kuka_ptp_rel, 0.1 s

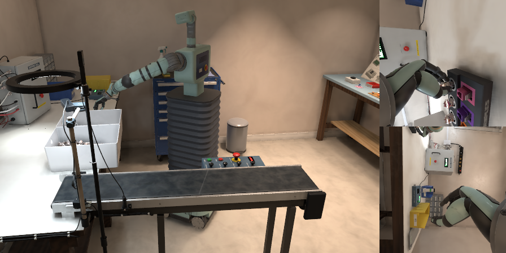R joints 21 62 -30 128 26 -47 18, 487 -219 1146, 78 -16 -61, 44 83 35, 19, tips 13 17 105, 13 61 105, 5 37 62. L joints 55 44 -73 69 48 -86 75, 566 369 952, -13 61 -78, -99 -15 5, 10, tips 13 -26 104, 19 -48 105, 4 -49 105. Torso joints 405. Base. Camera -925 2041 1754, 38 -84 -39, -91 -42 1

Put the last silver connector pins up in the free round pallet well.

L: PTP_REL {A1 -0.06, A2 -0.07, A3 -0.06, A4 -0.34, A5 -0.18, A6 0.40, A7 -0.16}
L: GRIP(0.4)
